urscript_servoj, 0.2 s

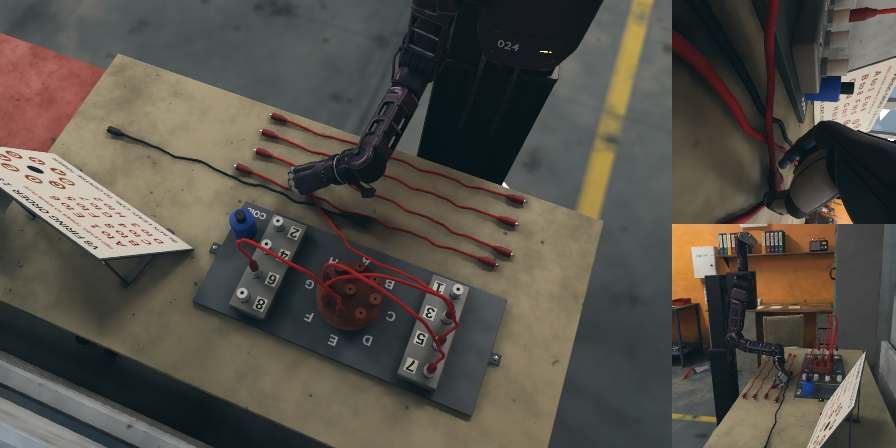R joints -17 0 15 102 -51 -72 24, 243 -388 13, -49 -52 -71, 73 -69 0, 16, tips 12 19 105, 12 59 106, 6 36 62, -9 34 55, -18 32 50. Torso joints 791. Base. Camera 854 -160 1178, -40 -10 -91, -22 98 -1
servoj([-0.3019, -0.0036, 0.2644, 1.7769, -0.8945, -1.2585, 0.4270])
rq_move(204)
set_thumb([0.012, 0.019, 0.105])
set_index([0.012, 0.059, 0.106])
set_middle([0.006, 0.036, 0.062])
set_ring([-0.009, 0.034, 0.055])
set_little([-0.018, 0.032, 0.050])
set_torso([0.791])
set_base([0.000, 0.000, 0.0000])

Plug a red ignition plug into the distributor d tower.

servoj([-0.3038, -0.0052, 0.2635, 1.7790, -0.8951, -1.2580, 0.4278])
rq_move(213)
set_thumb([0.013, 0.022, 0.105])
set_index([0.013, 0.055, 0.106])
set_middle([0.005, 0.036, 0.062])
set_base([0.000, 0.000, -0.0007])
